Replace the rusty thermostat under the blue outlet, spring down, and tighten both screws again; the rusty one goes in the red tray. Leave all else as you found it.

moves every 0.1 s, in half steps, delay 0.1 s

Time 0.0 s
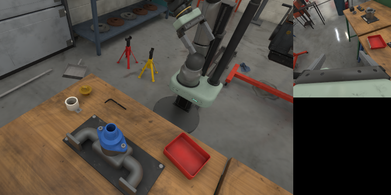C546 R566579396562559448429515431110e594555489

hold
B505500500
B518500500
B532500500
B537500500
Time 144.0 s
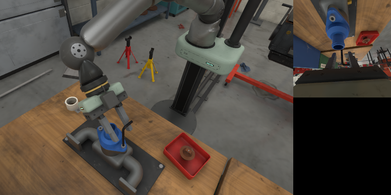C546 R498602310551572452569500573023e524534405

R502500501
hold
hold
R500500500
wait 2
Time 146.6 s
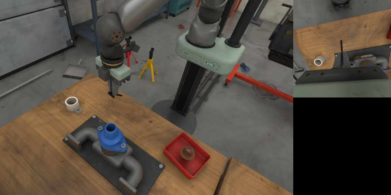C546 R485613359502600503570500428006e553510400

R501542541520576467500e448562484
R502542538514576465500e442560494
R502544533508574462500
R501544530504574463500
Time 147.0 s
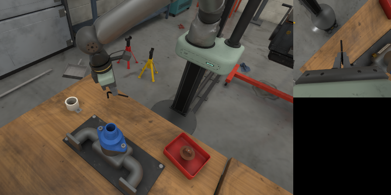C546 R486622368531595506519500402006e543523396

R500548528498576461500
R499550523493574463500
R498552521489566468500
R498548516487556473500
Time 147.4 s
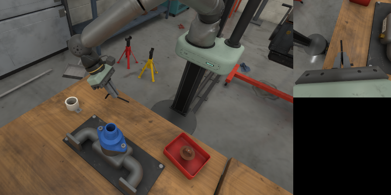C546 R486633374554582480464501407006e528532402

R496538509490540483500
R497526503493522491500
R500520500497510497500e494514500
R500516500
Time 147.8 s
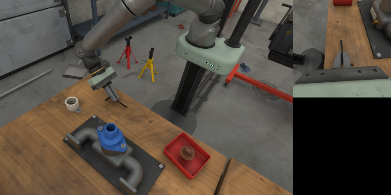C546 R485641376555573460441500419006e519537409

R500510500
R500504500500500500516
hold
hold
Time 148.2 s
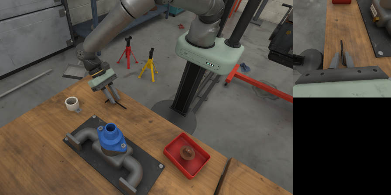C546 R485643376555573459440500420022e519538408

hold
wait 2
R495484502
R491468507
R492458510503500503500
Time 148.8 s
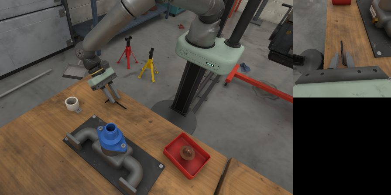C546 R484640376555573459440500420022e519538408

R498452510504500506540
R509434510508500512540
R516420513512500518540
R522416511514500519540e571418494
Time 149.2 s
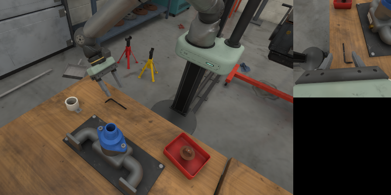C546 R485628378549579463440500420076e524527409

R520424510513500516530
R515442506509498510500
R509460506504498506500
R501482503503500503500
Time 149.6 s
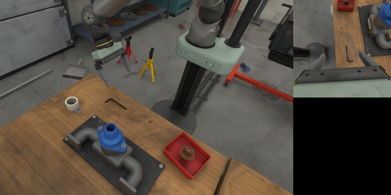C546 R489613380541586470440500420110e538512409

R501494498
R501500498
hold
hold
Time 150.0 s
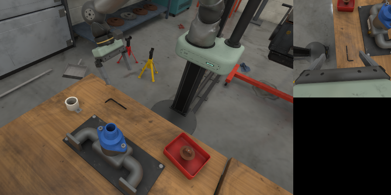C546 R489611380540587471440500420110e540509409

hold
hold
hold
hold
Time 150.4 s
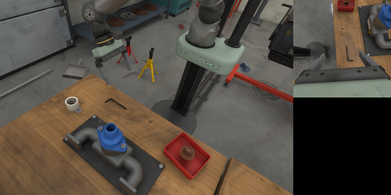C546 R489611380540587471440500420110e540510409

hold
hold
hold
hold
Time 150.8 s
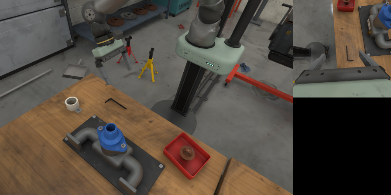C546 R489611380540587471440500420110e540510409

done
